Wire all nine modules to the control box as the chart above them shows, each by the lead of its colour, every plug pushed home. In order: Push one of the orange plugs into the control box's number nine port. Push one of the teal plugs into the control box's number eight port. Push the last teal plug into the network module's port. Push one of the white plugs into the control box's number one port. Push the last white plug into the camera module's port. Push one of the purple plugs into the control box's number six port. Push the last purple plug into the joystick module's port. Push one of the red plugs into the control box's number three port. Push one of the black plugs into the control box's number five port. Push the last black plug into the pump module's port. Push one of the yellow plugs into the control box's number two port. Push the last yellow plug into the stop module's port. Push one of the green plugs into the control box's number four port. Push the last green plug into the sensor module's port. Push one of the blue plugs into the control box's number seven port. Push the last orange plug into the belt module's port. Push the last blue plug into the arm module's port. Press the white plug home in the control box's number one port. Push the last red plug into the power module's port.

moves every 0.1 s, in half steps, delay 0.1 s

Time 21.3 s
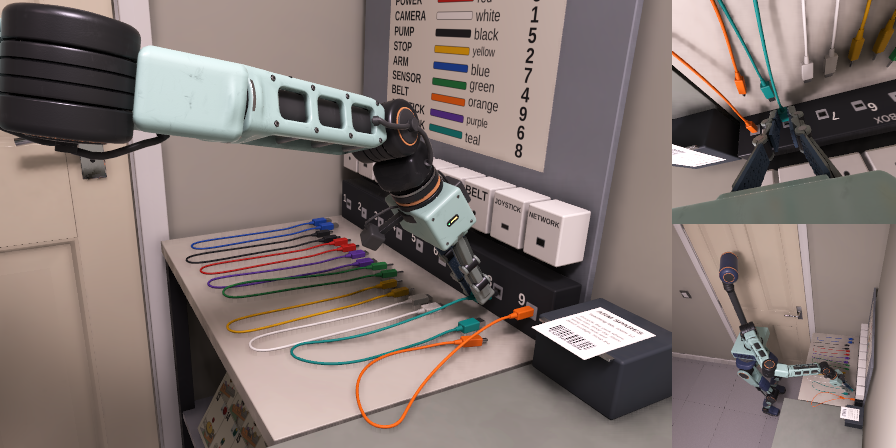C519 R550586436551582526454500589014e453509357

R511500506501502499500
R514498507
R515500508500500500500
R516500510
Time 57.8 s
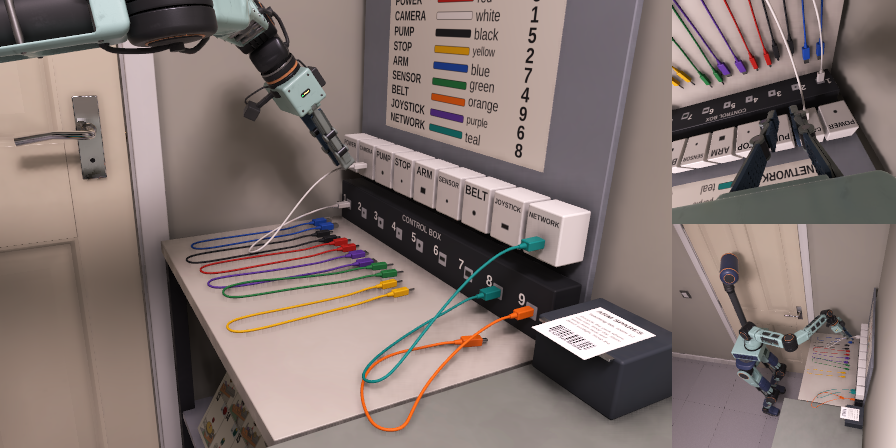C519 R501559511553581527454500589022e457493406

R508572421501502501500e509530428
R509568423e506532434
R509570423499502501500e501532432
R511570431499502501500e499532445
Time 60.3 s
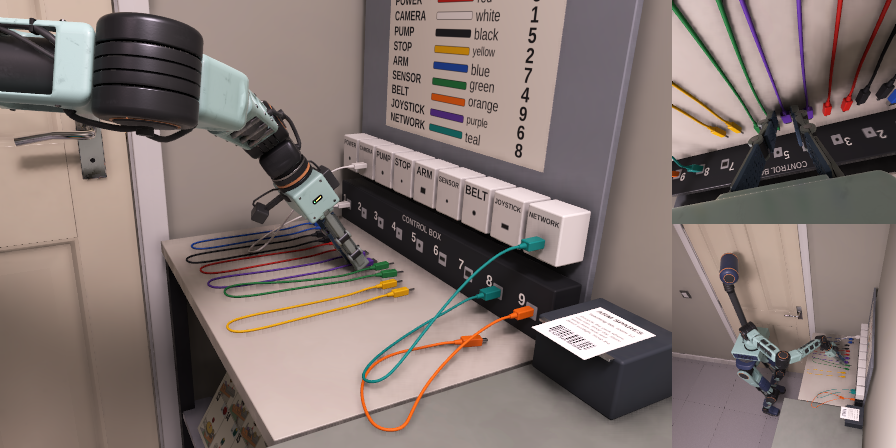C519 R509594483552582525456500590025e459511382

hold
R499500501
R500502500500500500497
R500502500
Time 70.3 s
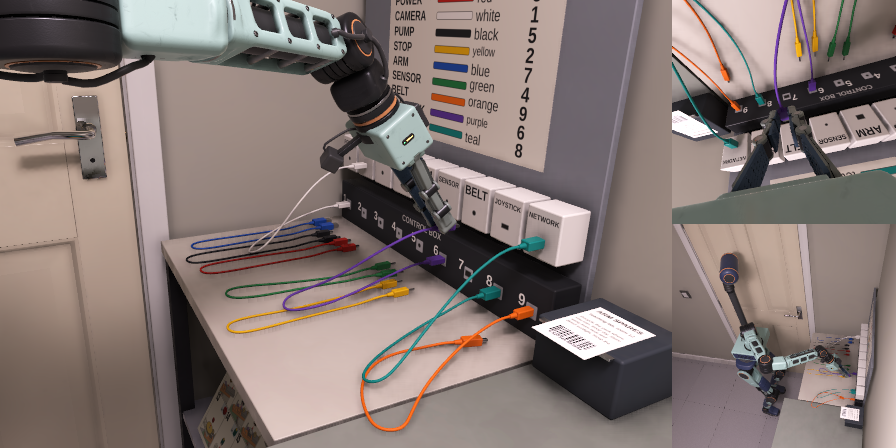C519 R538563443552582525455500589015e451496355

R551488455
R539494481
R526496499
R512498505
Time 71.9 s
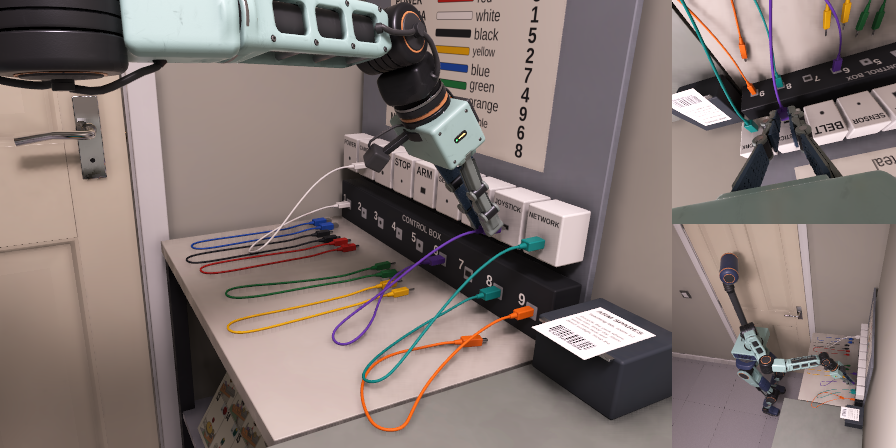C519 R551560436551582526455500589015e452498356

R514500507
R517500507
R519500507
R519500507
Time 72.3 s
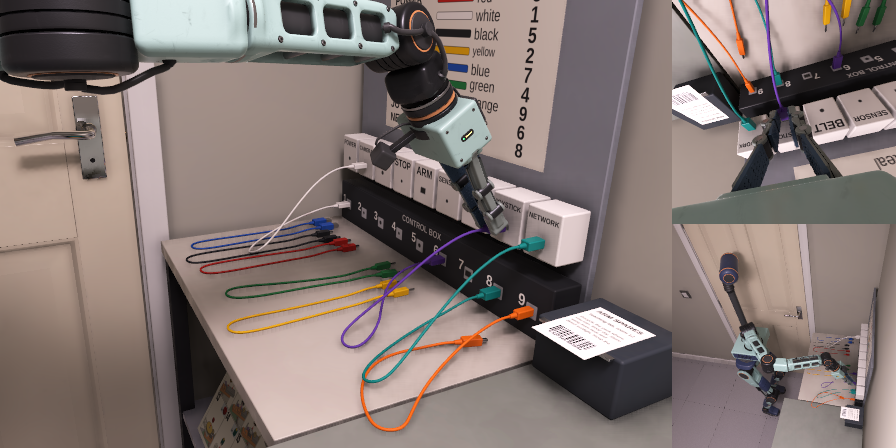C519 R552560437550583526455500589015e453498359

R517502507502500496500
R511500504
R503500500
R497500497e495508486
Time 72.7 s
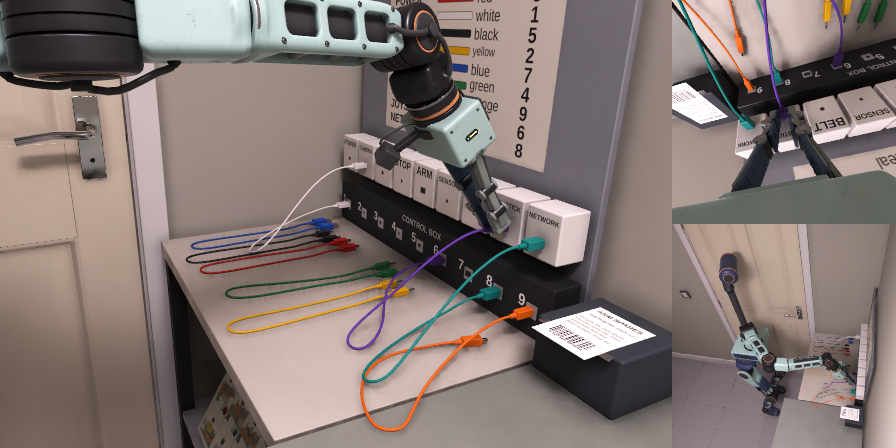C519 R553560438550582526455499589015e453499360

R495500497e496504490
Re499502496
hold
hold
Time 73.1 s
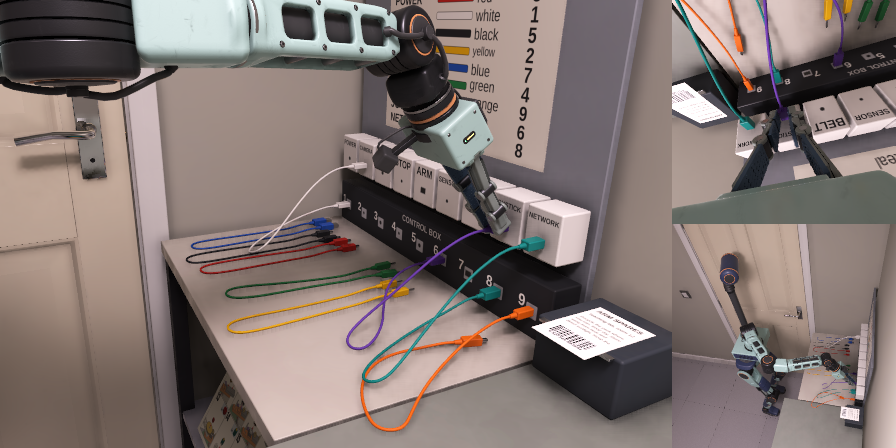C519 R553560438552581527455500589015e453499359

R496500496499500501514
R496500496499500501506
hold
R499500501
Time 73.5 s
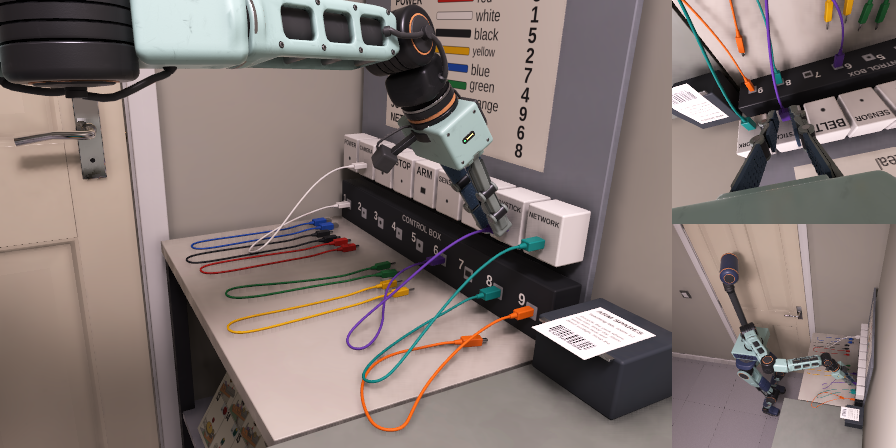C519 R553560437552582526455500589022e453499358

hold
hold
hold
R495490497
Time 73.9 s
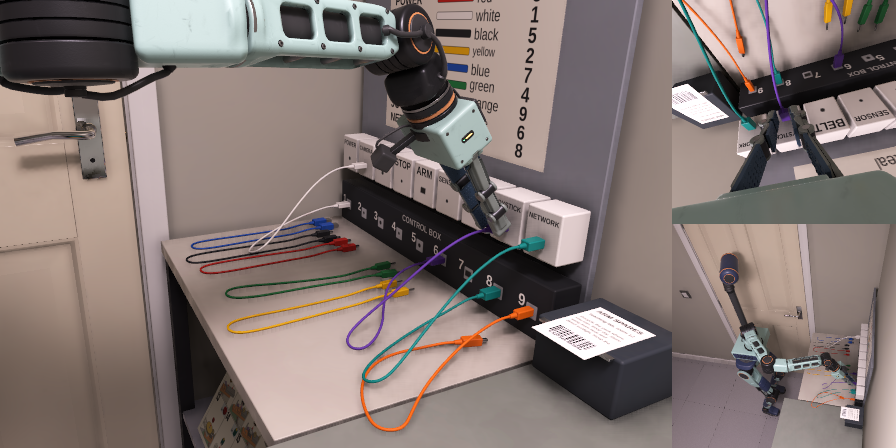C519 R553560437551582526455500589022e453499358

R485480498500500500496
R468478509
R454486527
R443502547e499486501
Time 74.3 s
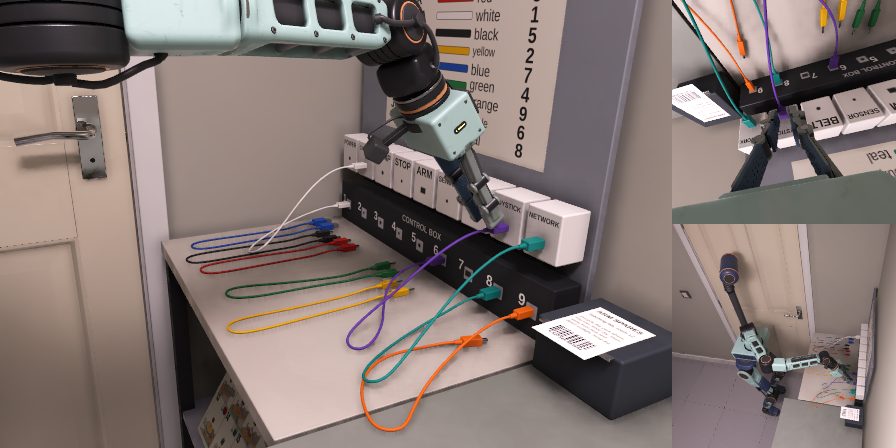C519 R549557438551582526455500589018e451496356

R435518565501500501500e505498512
R433528575e510500523
R434528574e510498526
R431528577e513498536
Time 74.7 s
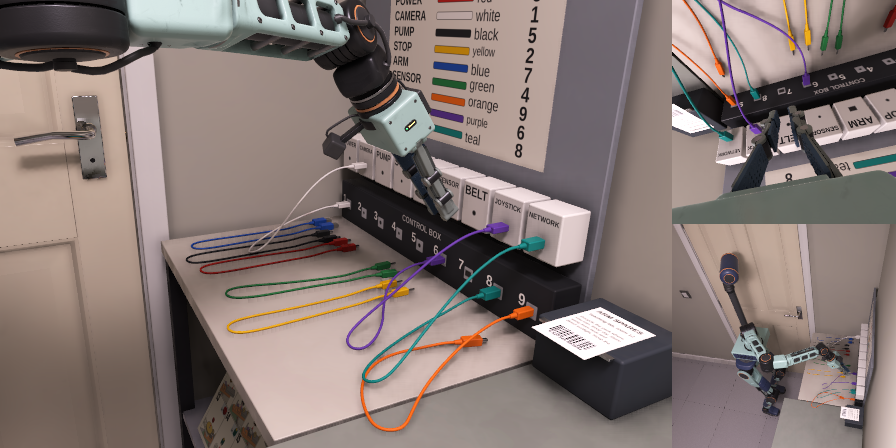C519 R536560450552582526455499589018e452494358

R433528575e514502541
R434528577e516508545
R431528577e515512548
R431528577e515512553
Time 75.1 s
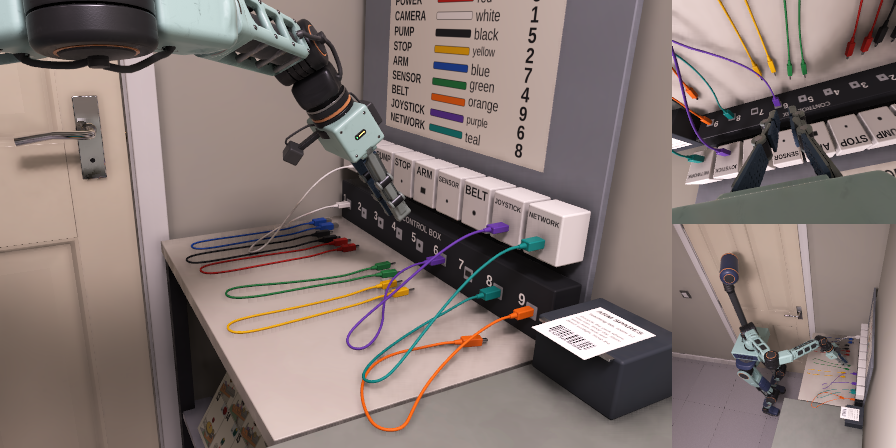C519 R521566467552582526455500589018e455495367

R433528575e513512558
R434526574e512512562
R433528575e510516563
R442532570e509522567
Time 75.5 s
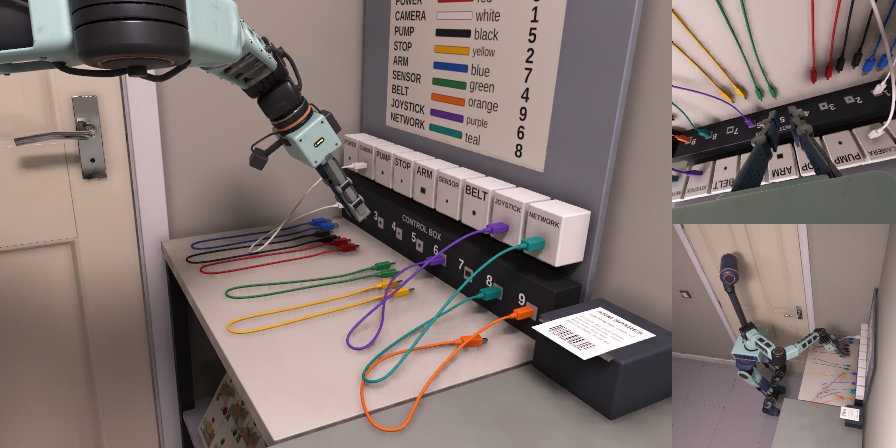C519 R506572484552582526455499589018e458498379

R456538565
R487548549
R512554532
R522546518
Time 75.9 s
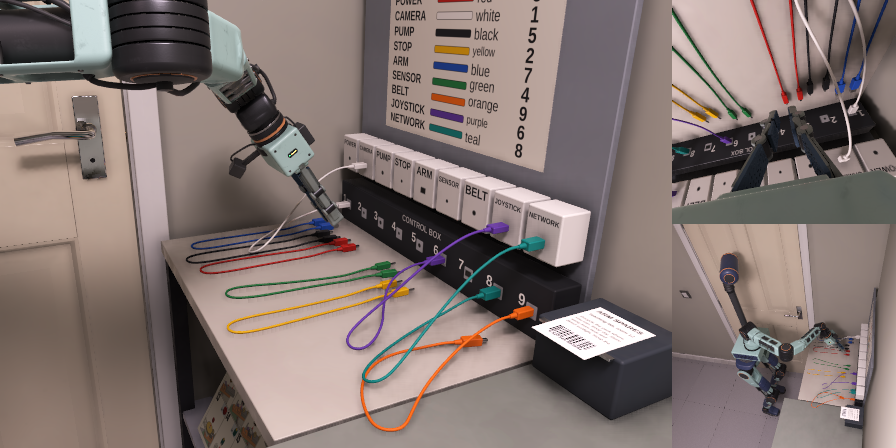C519 R497580497552582526455500590018e459503393

R516528510
R510514505
hold
R500502500
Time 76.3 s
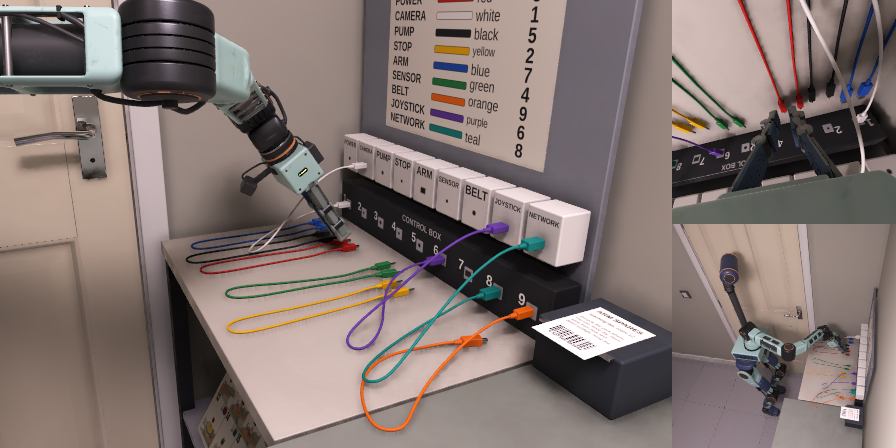C519 R501588500551582526455500589018e459507397

R500500500
hold
hold
hold
R504506502e501510501
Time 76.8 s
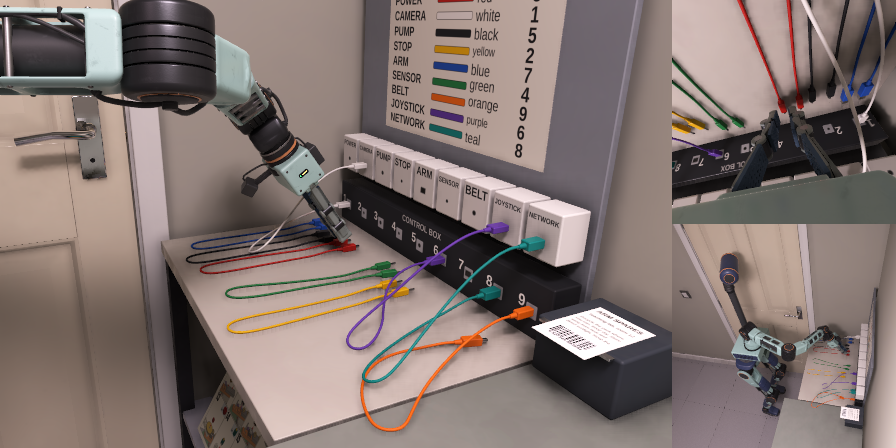C519 R501588500551582526455499589018e459507397

R507514502e500512506
R508520503497500500500e499514511
R508522503
R506520500
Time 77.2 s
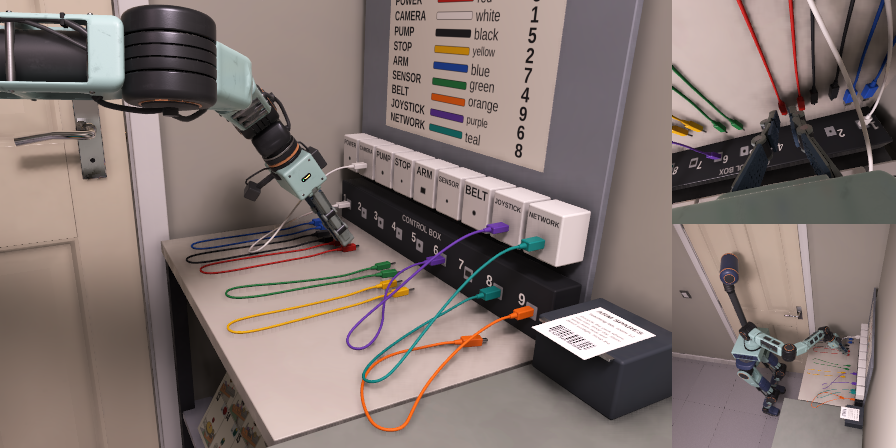C519 R502591501551582526455500589018e459509398

R503514500
R501508501
hold
hold
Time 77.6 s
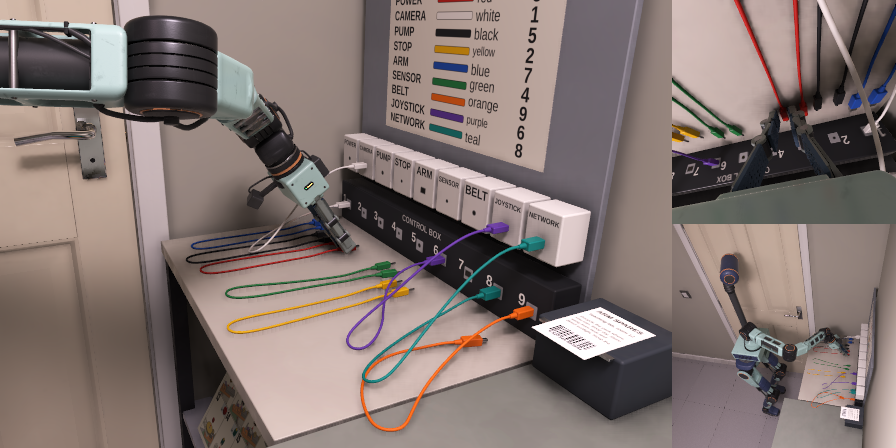C519 R503594501551582525455500589018e459511399

R499500499500500500482
hold
hold
hold
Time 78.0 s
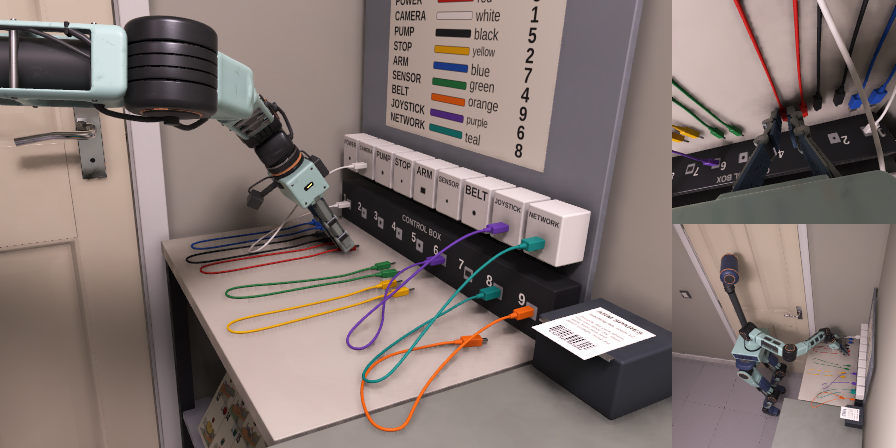C519 R503594501552582525455501589011e459511399

hold
hold
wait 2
R501490501
R507476505
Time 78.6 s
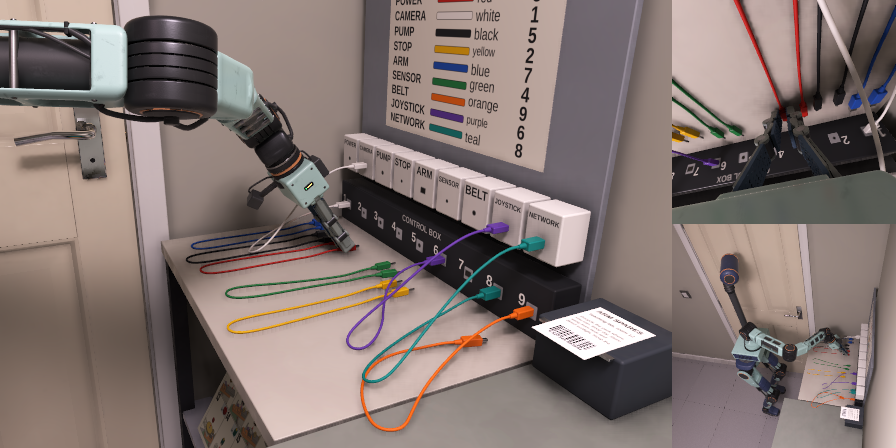C519 R503594501552582525455501589010e459511399

R518460514500498500500
R527454524
R530464534500498500500e497494527
R532484539500496500500
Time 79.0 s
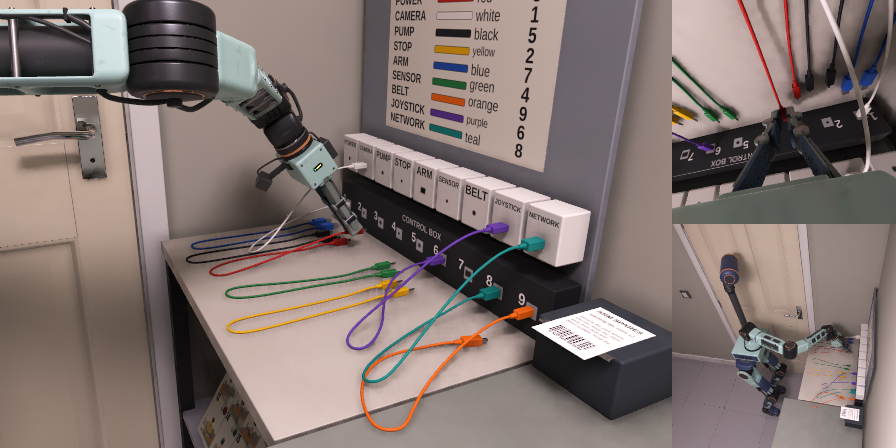C519 R507585505551582526454500589010e459507401

R525502528
R516506515
R507504505
R504502502
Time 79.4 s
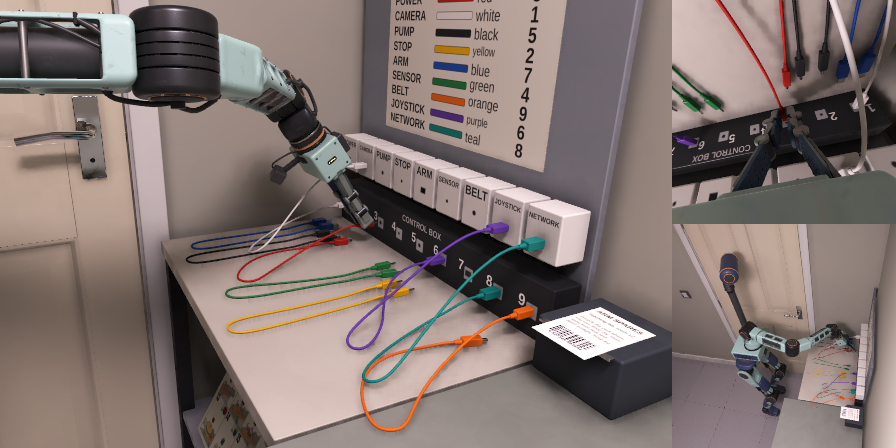C519 R512585510551582526453501588010e458508407

hold
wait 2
R501500501
R501502501501502499500
R503502503
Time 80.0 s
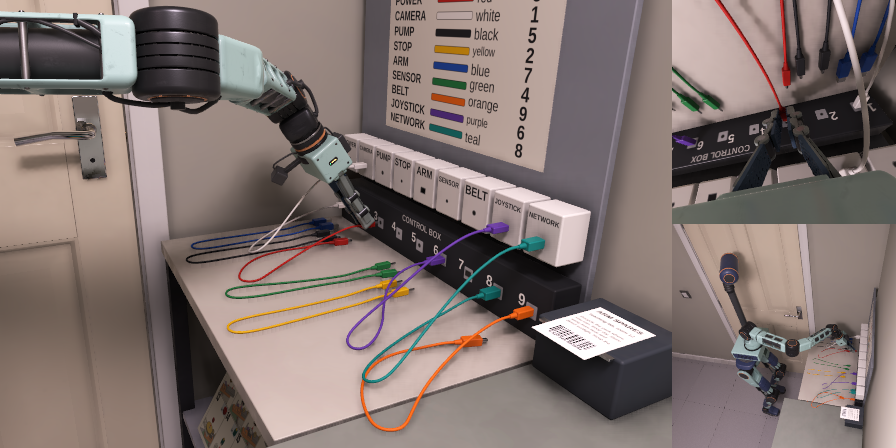C519 R512585511551582527453500588010e458508408

R505502503500502500500
R508500503501502501500
R507500505
R505500503
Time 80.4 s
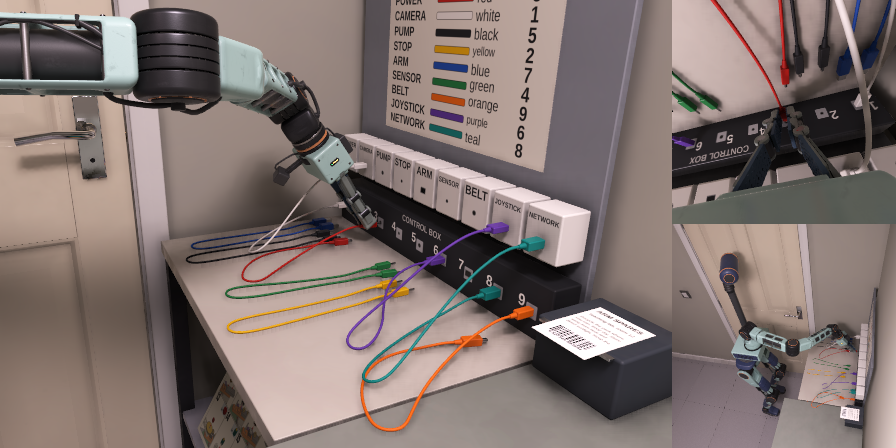C519 R513586511551582526454500589011e458509409

R505500503
hold
hold
hold
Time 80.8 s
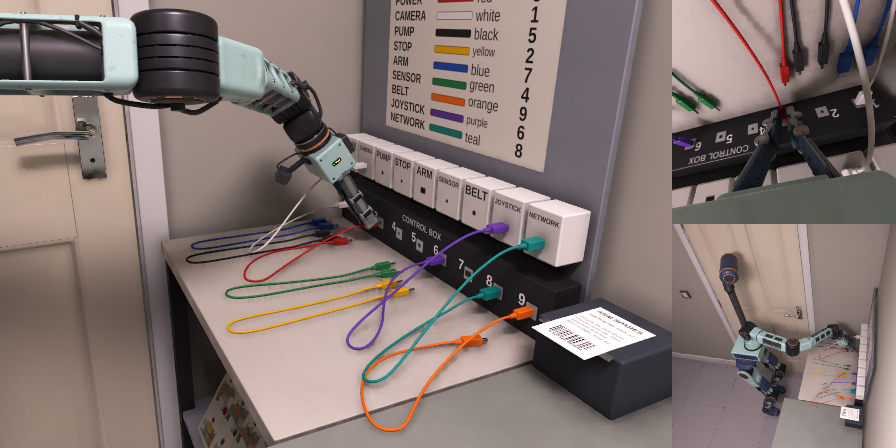C519 R514586511551582527454499589010e458509409

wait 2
R507500505
R511500506
R514500507
R518500508500500497500
R519500510
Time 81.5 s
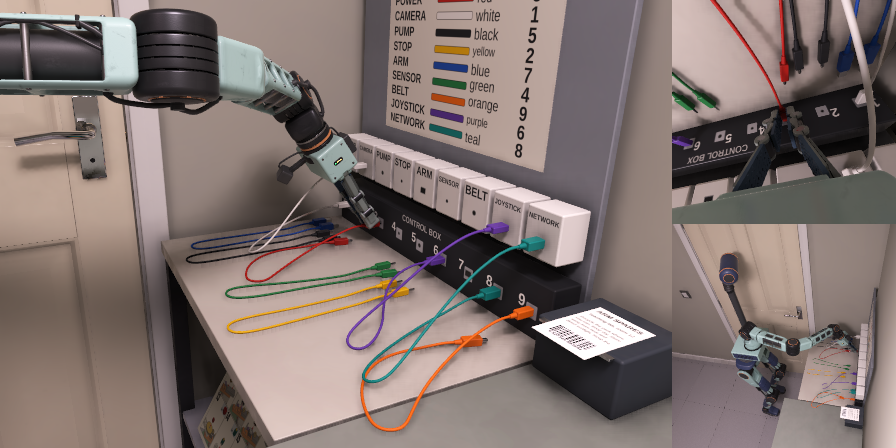C519 R515586512550582526454499589010e457509410

R518500508
hold
R514500507
R507502502
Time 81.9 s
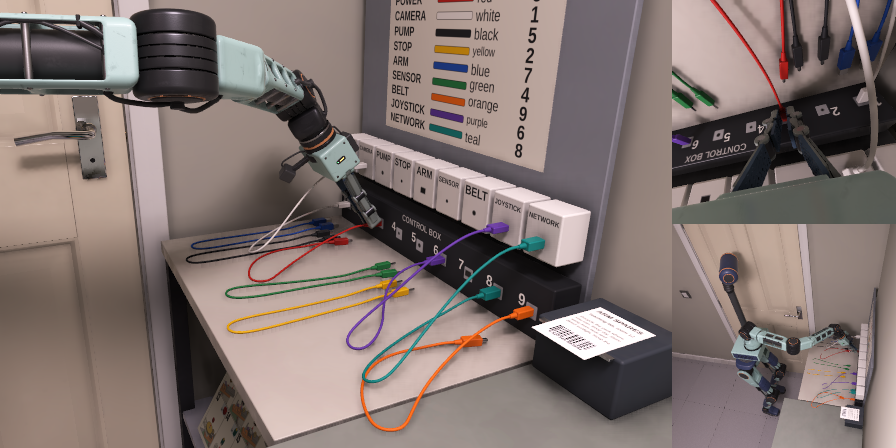C519 R515586512550583525455500589010e457509412

R499502499
R499500499
R499500499e501510499
Re500506497
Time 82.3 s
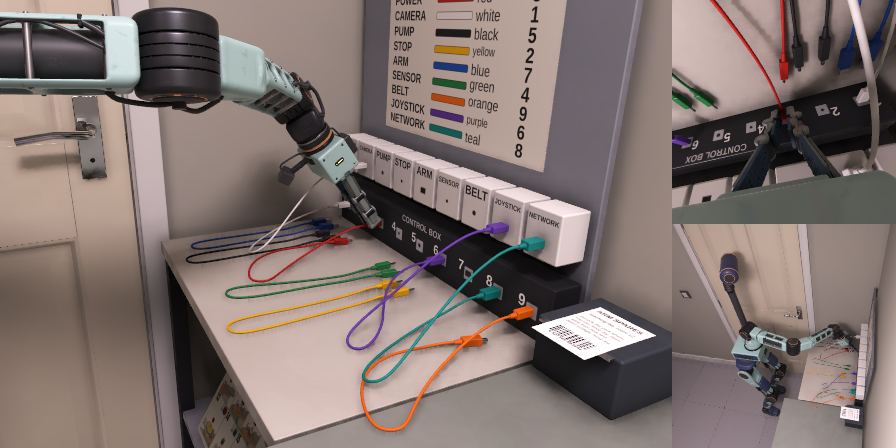C519 R515586512551582527454500589010e457509410

hold
hold
R499500499500502500515
R499500499500502500507
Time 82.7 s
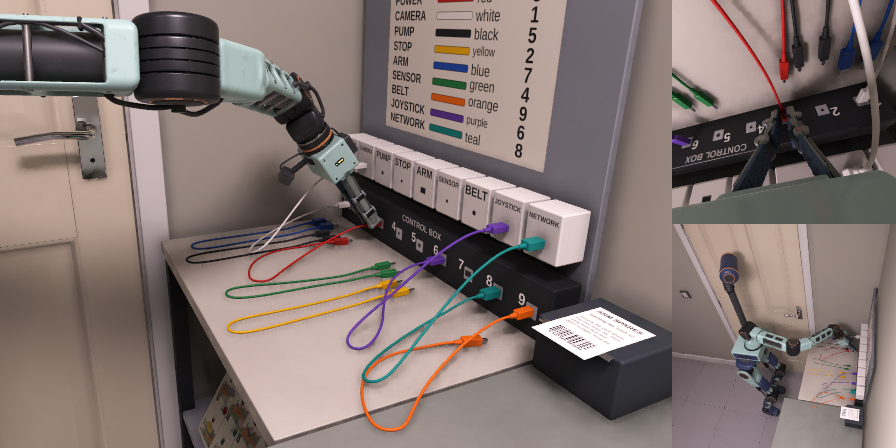C519 R515586512552581527454500589010e457510410

hold
hold
hold
hold
R492488499
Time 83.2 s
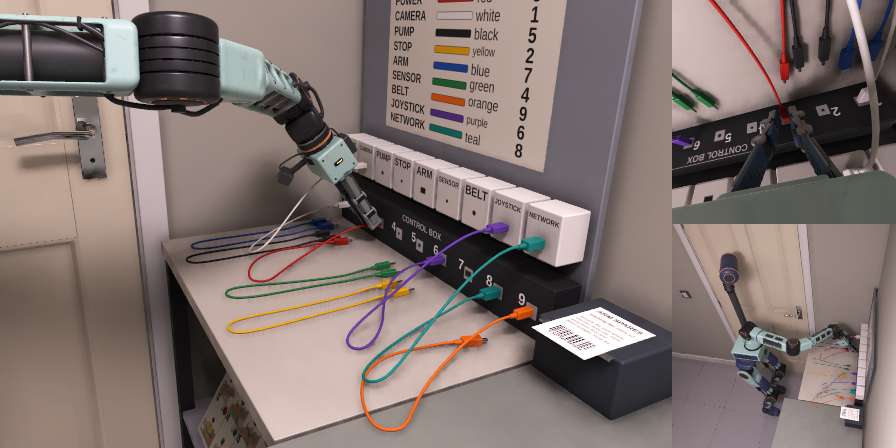C519 R515586512552581526455500589018e457510410

R479478497499498501491
R460476500
R444484509
R445508519e498504513
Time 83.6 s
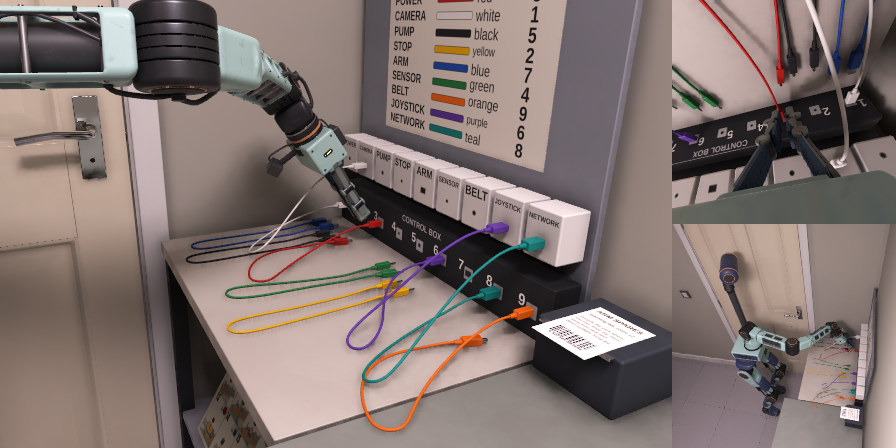C519 R509582512551582526454500589008e458506409

R453532523e496520520
R474538515e497520518
R488528508e498514510
R497514503
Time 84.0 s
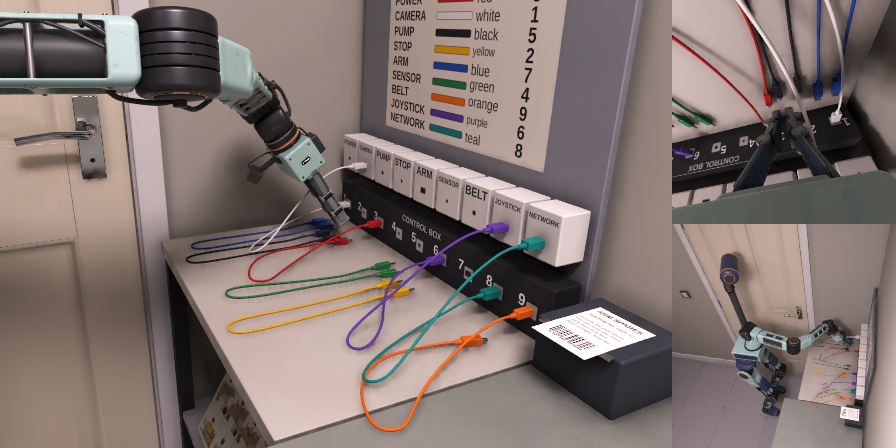C519 R501587516551582526455500589008e457508412

R499508501
R500502500
hold
hold
R504510502
